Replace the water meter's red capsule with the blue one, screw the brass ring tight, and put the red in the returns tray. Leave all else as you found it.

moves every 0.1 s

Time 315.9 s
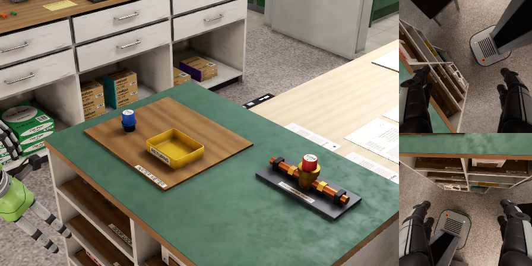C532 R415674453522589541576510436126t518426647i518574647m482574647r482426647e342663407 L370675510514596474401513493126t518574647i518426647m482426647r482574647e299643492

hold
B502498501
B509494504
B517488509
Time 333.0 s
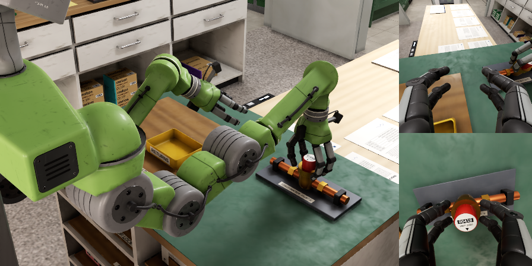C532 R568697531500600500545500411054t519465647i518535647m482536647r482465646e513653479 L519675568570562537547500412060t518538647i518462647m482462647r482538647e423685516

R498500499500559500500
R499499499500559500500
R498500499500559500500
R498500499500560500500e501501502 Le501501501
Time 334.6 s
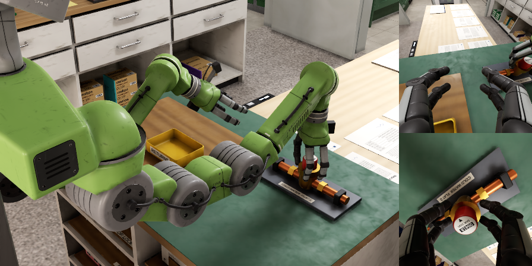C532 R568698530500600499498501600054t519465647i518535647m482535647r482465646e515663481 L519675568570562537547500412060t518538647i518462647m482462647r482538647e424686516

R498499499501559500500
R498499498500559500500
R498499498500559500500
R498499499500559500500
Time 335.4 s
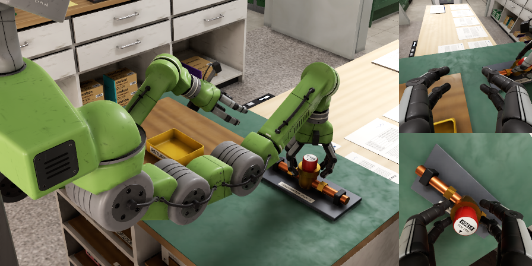C532 R568698531500600500598500480054t519465647i518535647m482535647r482465646e516663481 L520675568570562537547500412060t518538647i518462647m482462647r482538647e424686516

R498499499500517500500
hold
hold
hold
hold
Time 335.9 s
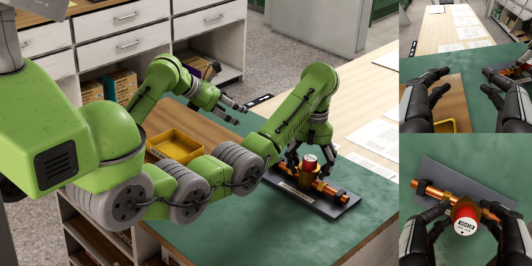C532 R568698531500600500594500465054t519465647i518535647m482535647r482465646e516663481 L520675568570562537547500412060t518538647i518462647m482462647r482538647e424686516

hold
R498498498
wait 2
R498499499t500501500i500499500m500499500r500501501
Rt500505500i500495500m500495500r500504501
Rr500505500
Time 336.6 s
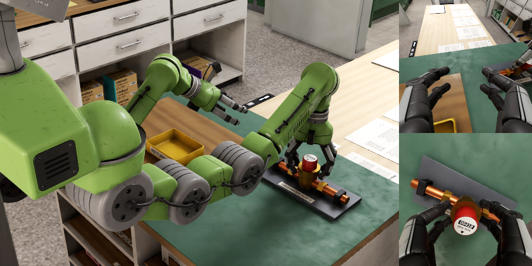C532 R568698531500600500594500466052t519466647i518534647m482534647r482466647e516663481 L520675568570562537547500412060t518538647i518462647m482462647r482538647e424686516

Rt500505500i500494500m500495500r500505500
R498498498500499500500t500505500i500494500m500494500r500506500
R498498498500498500500t500505500r500505500
R498499499500492500500t500509497i500486496m500486496r500513496
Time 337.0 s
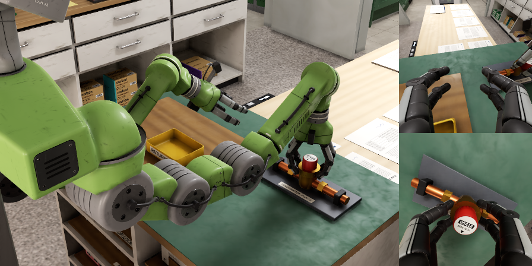C532 R568698531499600500594500467042t519472647i518529647m482529647r482471647e516663481 L520675568570562537547500412060t518538647i518462647m482462647r482538647e424686516

R498499499500483500500t499520493i500470488m500471489r500529489
R498498499501466500500t499525490i500463483m500464484r500535484
R498498499501450500500t499517494i500473490m500474490r500526491
R498497499500442499500t499514495i500478493m500479493r500521493
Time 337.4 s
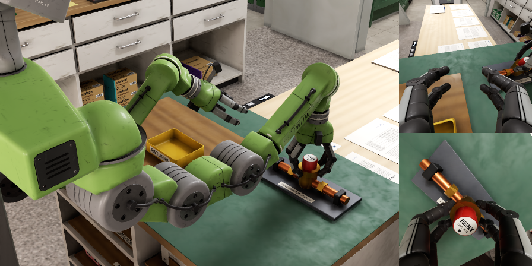C532 R568698531499600500599501515037t519474646i518526646m482527646r482473646e515662481 L520675568570562537547500412060t518538647i518462647m482462647r482538647e424686516

R498497499500441499500t499516495i500476492m500477492r500523492
R498497499500440500500t499517494i500473490m500474491r500526491
R498498499500440500500t500519493i500472489m500472489r500527490
R498498499500441500500
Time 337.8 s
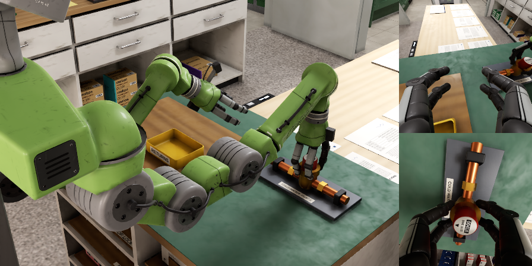C532 R568698531500600500550500587037t519474646i518527646m482527646r482473646e514659480 L520675568570562537547500412060t518538647i518462647m482462647r482538647e424686516

R498497499500441500500m500473490
R498497499500441500500t499518494
R498497499500441500500
R498497499500441500500
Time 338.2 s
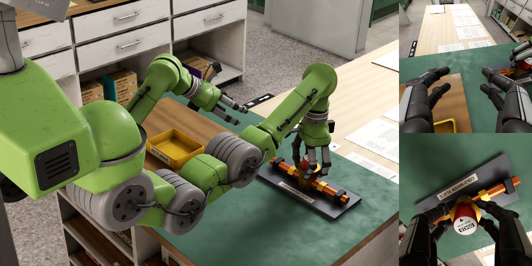C532 R568698531500600500463500593037t519474646i518527646m482527646r482473646e514656479 L520675568570562537547500412060t518538647i518462647m482462647r482538647e424686516

R498498499500441500500
R498498499500440500500
R498497499500441500500e498484498 Le501501501
R498497499500441500500e500490499
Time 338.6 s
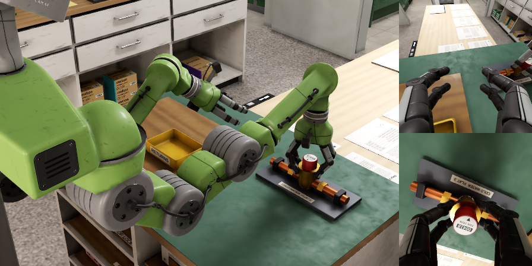C532 R568698531500600500404500529037t519474646i518527646m482527646r482473646e513650478 L520675568570562537547500412060t518538647i518462647m482462647r482538647e424686516

R498498499500441500500
R498497499500441500500e500497501
R498497499500441500500e501499501
R498496499500441500500e501500501
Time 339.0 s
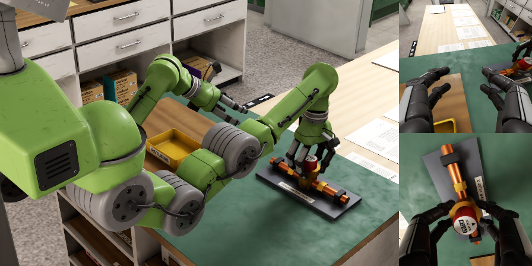C532 R568698531500600500417500444037t519474646i518527646m482527646r482473646e512649478 L520675568570562537547500412060t518538647i518462647m482462647r482538647e424686516

R498496499500440500500e501499501
R498495499500440500500e502497501
R498495499500441500500e501497501
R498494499501441500500e502497501
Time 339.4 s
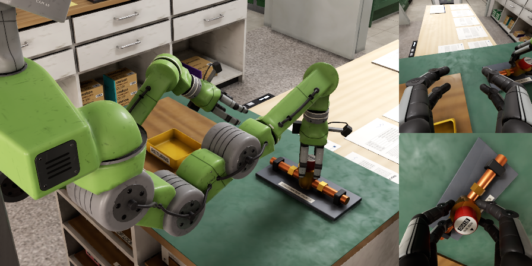C532 R568698531500600500492500400037t519474646i518527646m482527646r482473646e512649478 L520675568570562537547500412060t518538647i518462647m482462647r482538647e424686516

R498494499500441500500e501497501
R498494499500441500500e502496502
R498494499500441500500e502495501
R498494499501444500500e502495501
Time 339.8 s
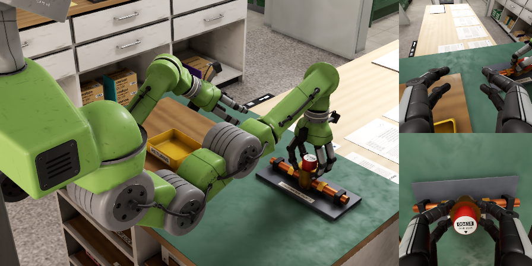C532 R568698531499600500573500431037t519474646i518527646m482527646r482473646e513649478 L520675568570562537547500412060t518538647i518462647m482462647r482538647e424686516

R498494499501447499500
R498494499500463499500
R497494499500484500500e500482501 Le501501501
hold
